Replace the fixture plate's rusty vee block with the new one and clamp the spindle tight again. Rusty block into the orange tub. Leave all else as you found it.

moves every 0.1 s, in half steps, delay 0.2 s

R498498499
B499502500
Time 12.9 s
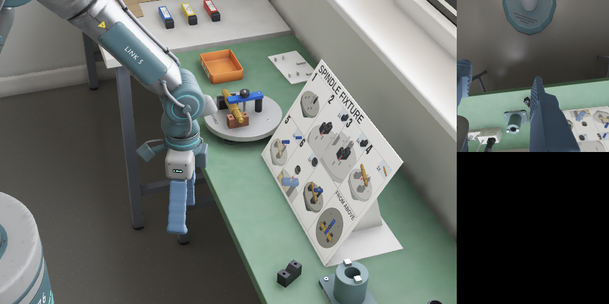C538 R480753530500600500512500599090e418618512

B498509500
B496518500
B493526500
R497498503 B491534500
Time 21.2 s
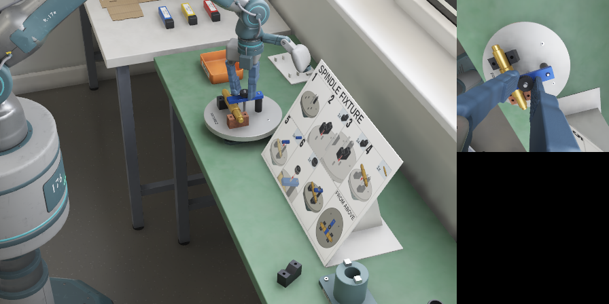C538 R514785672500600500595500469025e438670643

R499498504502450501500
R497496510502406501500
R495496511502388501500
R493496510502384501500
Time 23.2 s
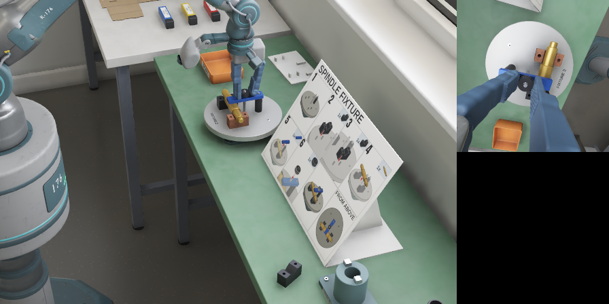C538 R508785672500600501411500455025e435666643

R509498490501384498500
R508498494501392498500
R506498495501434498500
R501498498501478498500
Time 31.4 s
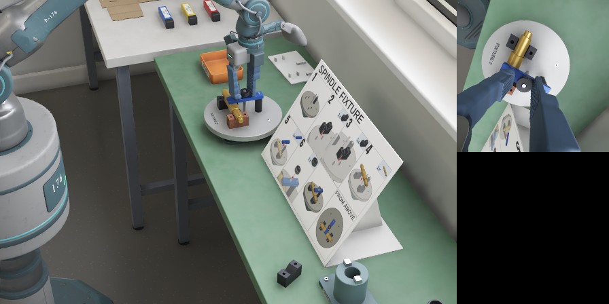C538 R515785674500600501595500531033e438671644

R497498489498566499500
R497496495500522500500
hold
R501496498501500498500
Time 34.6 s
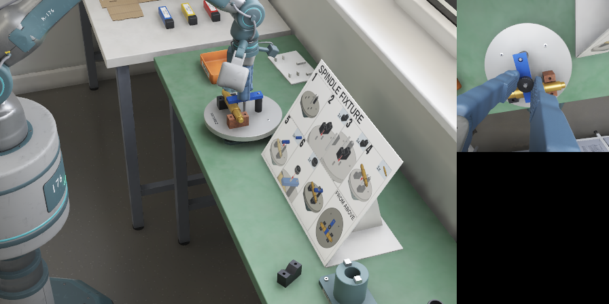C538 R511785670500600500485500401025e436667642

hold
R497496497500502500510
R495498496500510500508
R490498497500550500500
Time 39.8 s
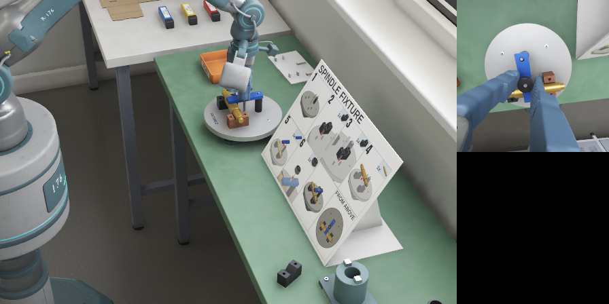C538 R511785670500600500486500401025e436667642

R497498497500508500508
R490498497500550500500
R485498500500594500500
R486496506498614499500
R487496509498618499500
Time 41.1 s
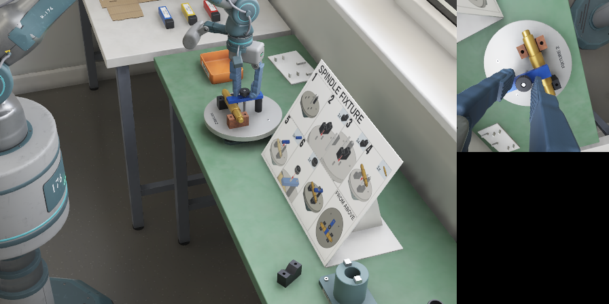C538 R508785675500600499412500548033e435667645

R513496504502616499500
R513498500500616500500
R511498497500616500500
R512496495501616498500
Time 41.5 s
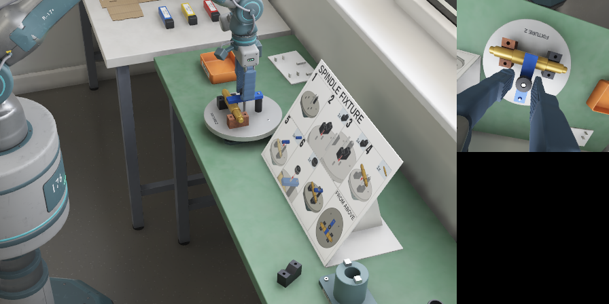C538 R511785677500600500494500600033e437670646

R511496491499616498500
R508498488498616499497
R504498487500618500500
R502496486499610498500
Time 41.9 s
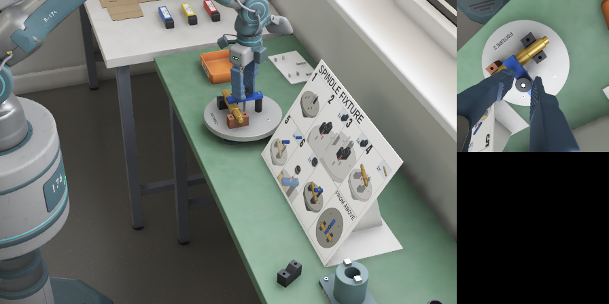C538 R514785676500600500566500575033e438671645

R501496490499566498467
R499496496500522500500
hold
R502496501500490500500
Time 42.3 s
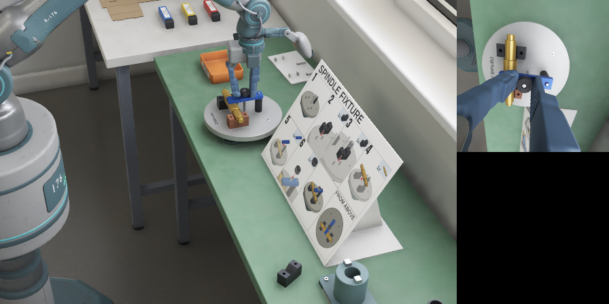C538 R514785674500600500599500511025e438671644

R499496504501448498500
R495496509501404498500
R491496510500384500500
R489496509500380500500
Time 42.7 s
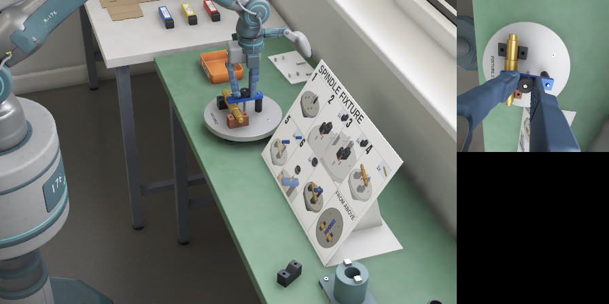C538 R514785675500600500594500535024e438671644

R488496507502382501500
R486496504502384501500
R487496500502384501500
R486496498501382502500
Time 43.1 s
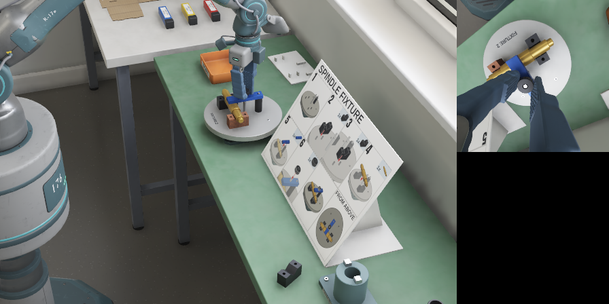C538 R512785676500600500542500591024e437670645

R487496496501382502500
R487496494501384502500
R490496493501384502500
R490496491501384502500
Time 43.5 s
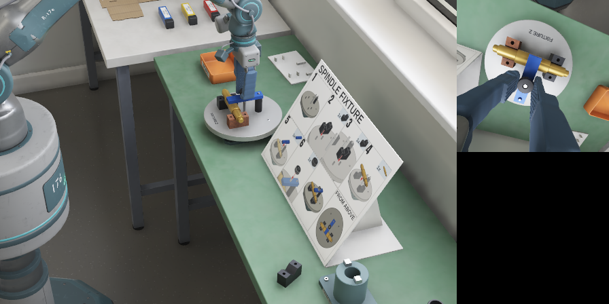C538 R510785676501600500455500589024e435668645

R493496490499384502500
R495496488499382502500
R499496489499382502500
R501496490499384502500
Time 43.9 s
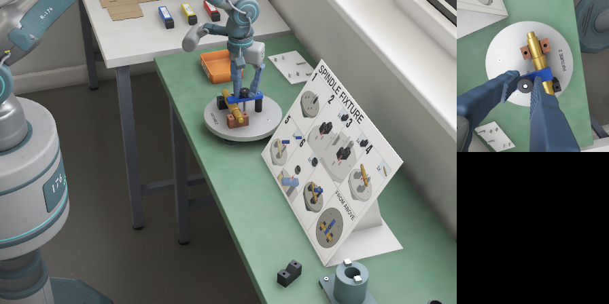C538 R508785673501600500401501510024e435666644

R503496490500384500500
R505496491500384500500
R506496493500384500500
R507496496500390500500
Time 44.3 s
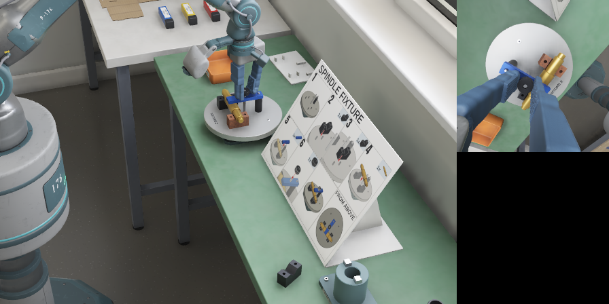C538 R509785671500600500422500437024e435666643

R502496499500432500500
R498496499500478500500
hold
R496496499500500500500
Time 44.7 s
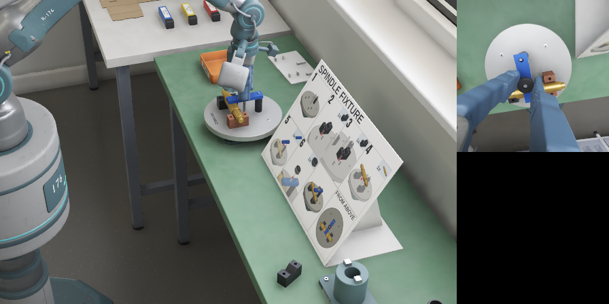C538 R511785670500600500486500401024e436667642

hold
R496496499500500500510
R496494499500502500509
R495494496500510500500
R490494499500550500500
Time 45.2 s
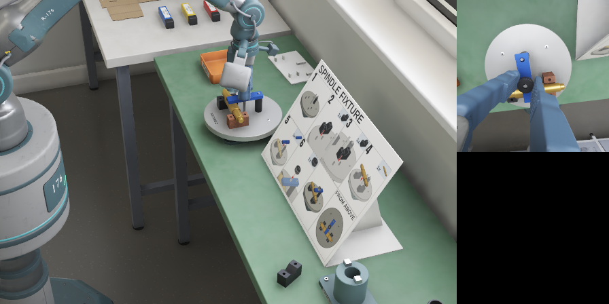C538 R511784670500600500486500401032e436667642

R487496502500594500500
R486496506498614499500
R488498507498618499500
R489498509500618500500
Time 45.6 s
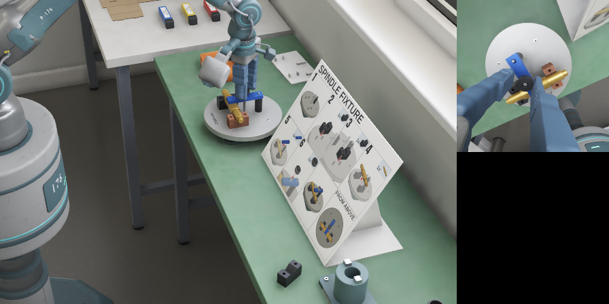C538 R509784671500600500433500426033e435666642

R492498512502616501500
R496496513500616500500
R498496514500618500500
R502498513500618500500
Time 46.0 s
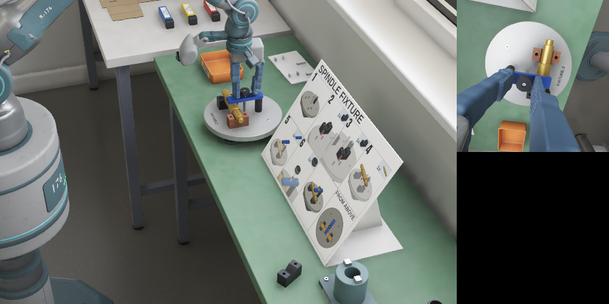C538 R508784673500600500400500494033e434665643

R505498510500616500500
R508498509500616500500
R510496507501616498500
R512496503501616498500
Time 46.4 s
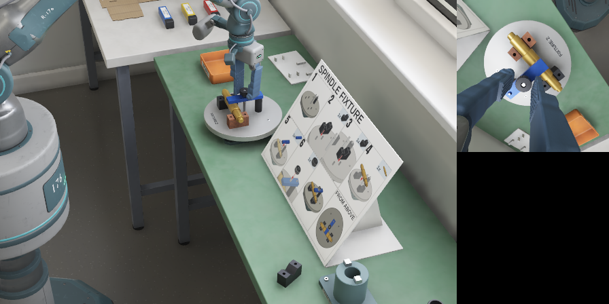C538 R509784676499600499433500574033e435667645

R513496500501616498500
R514496496501618498500
R512496493501618498500
R511496491501616498500
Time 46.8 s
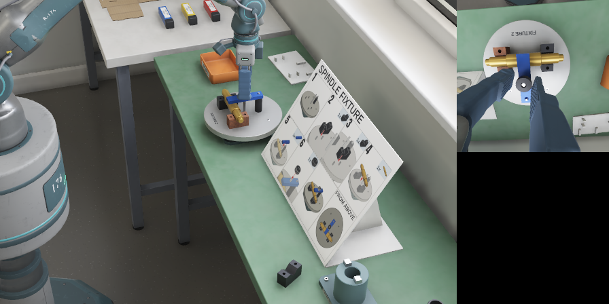C538 R512784677499600500516500599033e436669646

R507498490500616500497
R506498487498616499500
R502498486498608499500
R499496489499566498470
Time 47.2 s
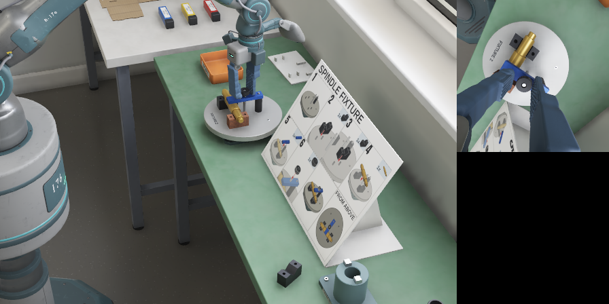C538 R514784675499600501587500549032e438671645

R499496496499522498500
hold
R500496500500490500500
R497496503500450500500
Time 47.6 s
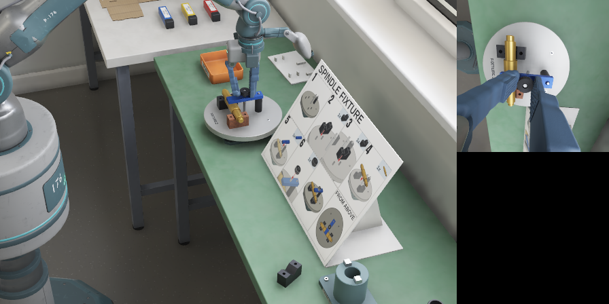C538 R514784674500600500600500510025e438671644

R493496508500406500500
R491494510500384500500
R489494509502382501500
R488494507501382502500
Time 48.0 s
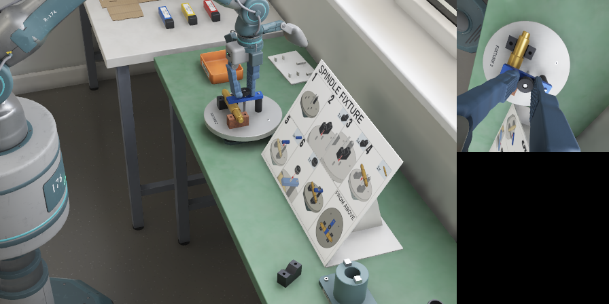C538 R514784675501600500577500564025e437670645

R486494504501382502500
R485494500501384502500
R486494498501384502500
R487494496499384502500
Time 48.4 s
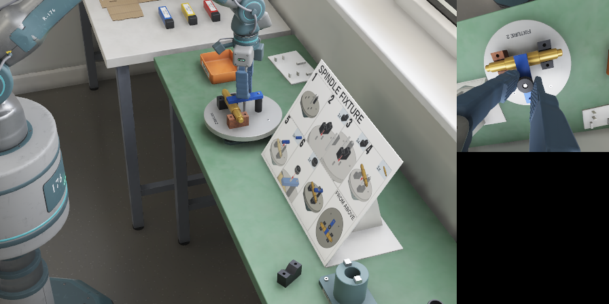C538 R511784676501600500509500600025e436669645

R487494494500384500500
R490496491501384502500
R491496489499384502500
R493496488500382500500
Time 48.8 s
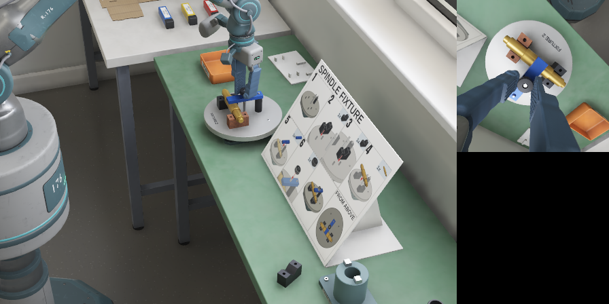C538 R509784675500600500421500562025e435667644

R495496488500382500500
R500494487499384502500
R501494488500384500500
R503494490500384500500
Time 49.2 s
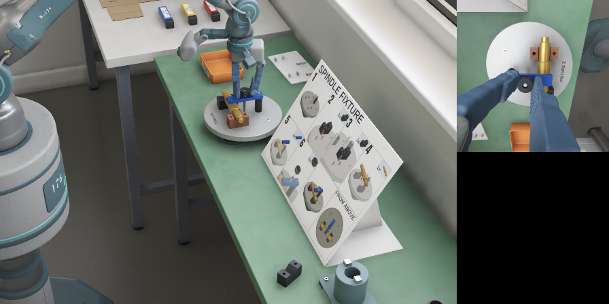C538 R508784673500600500403500477025e435666643

R505494491500384500500
R509494492500382500500
R508494494501390498500
R503496497501434498500
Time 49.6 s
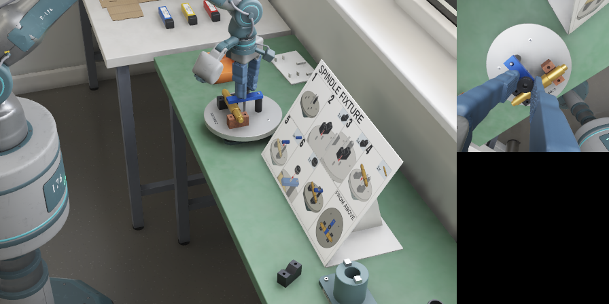C538 R510783671499600500447500415025e435666642

R500496500501478498500
hold
hold
R496484499
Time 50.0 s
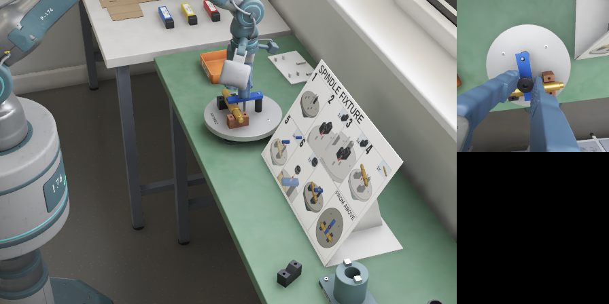C538 R511783670500600500486500401025e435666642

R496472499
R496466499
R498468501500504500500
R500470506500522500500
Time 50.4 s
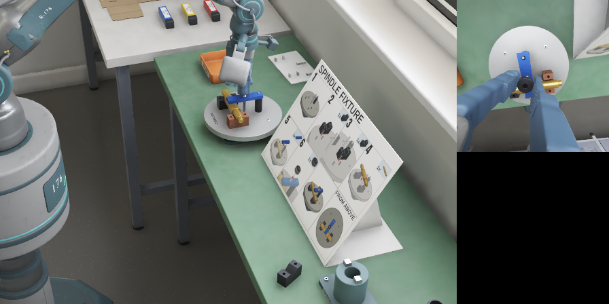C538 R511779670500600500486500401025e434664641

R502476515499544502500
R501494523499562502500
R502514530500572500500
R501522532501578498500
